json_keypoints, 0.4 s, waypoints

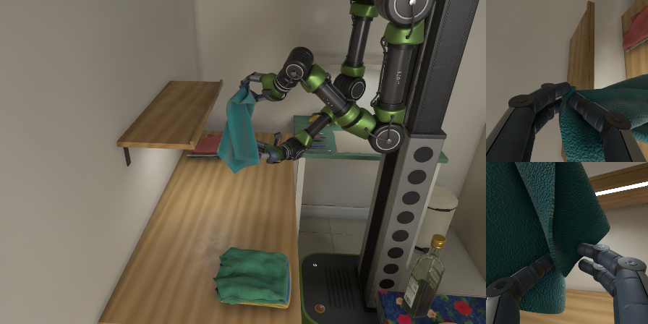R 502 70 257, 93 26 28, 27 -96 -1, 27, tips 0 -23 145, 12 21 146, -12 21 146. L 494 99 505, 79 -58 -20, -24 0 -97, 0, tips 0 7 145, 12 -4 146, -12 -5 147. Base. Camera 398 1243 891, 8 -86 -51, -100 -9 -1
{"right": {"points": [390.6, 39.4, 223.9, 495.4, 92.9, 257.1, 508.1, 47.1, 256.9], "thumb": [0.0, -23.2, 145.2], "index": [11.5, 21.4, 146.5], "middle": [-11.5, 21.4, 146.5]}, "left": {"points": [399.0, 168.6, 528.5, 491.2, 98.7, 495.0, 496.0, 98.7, 514.4], "thumb": [0.0, 6.9, 145.2], "index": [11.5, -3.8, 146.3], "middle": [-11.5, -5.0, 147.1]}, "base": [0.0, 0.0, 0.000]}

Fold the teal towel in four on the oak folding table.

{"right": {"points": [391.8, 39.7, 225.3, 498.5, 86.7, 258.5, 507.6, 53.8, 258.3], "thumb": [0.0, -16.7, 145.2], "index": [11.5, 13.4, 146.5], "middle": [-11.5, 13.5, 146.5]}, "left": {"points": [399.2, 168.5, 528.5, 491.4, 98.6, 495.0, 496.2, 98.5, 514.4], "thumb": [0.0, -17.6, 130.8], "index": [11.5, 14.2, 136.8], "middle": [-11.5, 15.9, 136.0]}}
